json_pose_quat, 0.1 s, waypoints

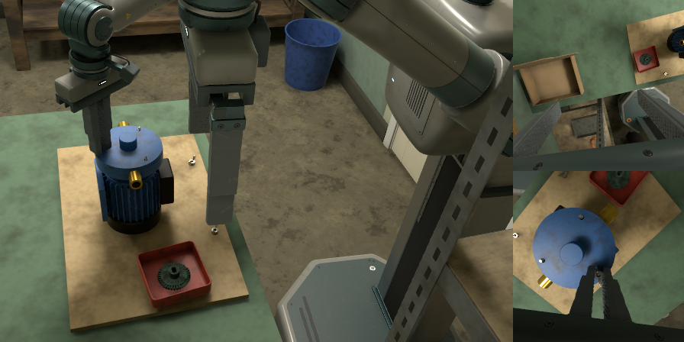R 754 5 1042, 0 0 -100, 75 66 0, 13. L 620 452 1374, 0 0 -100, 0 -100 0, 128. Camera 698 886 1761, -21 -72 -66, -97 20 9
{"right": {"position": [0.754, 0.005, 1.042], "rotation": [0.000, 0.414, 0.910, 0.001], "gripper": 0.013}, "left": {"position": [0.620, 0.452, 1.374], "rotation": [0.000, 1.000, -0.001, -0.001], "gripper": 0.128}}

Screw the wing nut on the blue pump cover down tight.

{"right": {"position": [0.754, 0.005, 1.043], "rotation": [0.001, 0.756, 0.654, 0.000], "gripper": 0.000}, "left": {"position": [0.621, 0.453, 1.374], "rotation": [0.000, 1.000, -0.001, 0.000]}}
